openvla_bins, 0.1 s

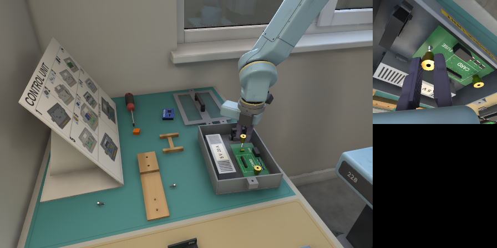R 168 34 721, 0 83 56, 87 28 -41, 15. Base. Camera 495, 1 -82 -57

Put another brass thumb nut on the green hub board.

128 128 129 128 128 128 2 128 128 128
